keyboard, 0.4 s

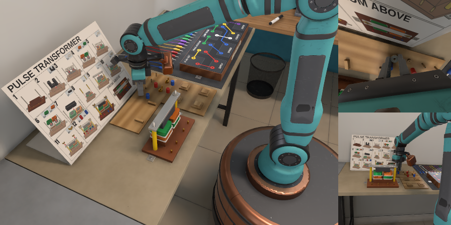R -115 701 829, 0 100 0, -9 0 100, 20. Camera 726, 0 70 71, 100 0 0

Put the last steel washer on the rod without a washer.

> d11 r50 s46 q10 x20
